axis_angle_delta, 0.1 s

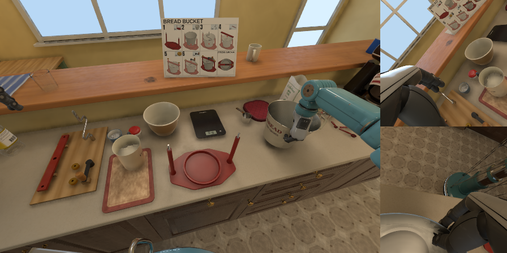R 564 -386 152, 49 -14 -86, -83 23 -51, 0, tips 15 40 124, 21 53 126, 1 52 124. L 292 438 424, 0 0 -100, -100 0 0, 96, tips 15 12 123, 24 -105 124, 6 -106 125. Base. Head 5 46. Camera 105 6 642, 69 6 -72, 8 -100 0

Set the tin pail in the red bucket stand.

right position: -0.5 0.6 4.4; rotation: -0.17 -0.99 -0.03 0.7; thumb: 0.4 3.6 -2.0; index: -0.2 -2.6 -1.4; middle: 0.4 -1.1 -0.6
left position: -0.1 0.0 0.1; index: -0.1 0.0 0.0; middle: 0.0 0.0 0.0
base: 0.0 0.0 0.0
